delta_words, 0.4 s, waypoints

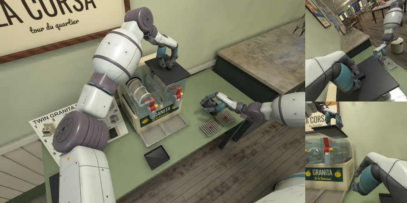R 295 710 576, -74 66 11, -29 -47 84, 9, tips 21 38 153, 23 80 155, 9 54 93. L 59 447 635, 2 100 0, -87 2 -50, 12, tips 22 -42 152, 33 -74 154, 9 -75 153. Base. Camera 869, -2 75 66, 100 2 0

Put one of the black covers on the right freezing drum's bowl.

R right 0t500500500i500499500m500500500 L down 24 away 27 tipaway 1 close 12t503477492i499512496m499510496 B500500500
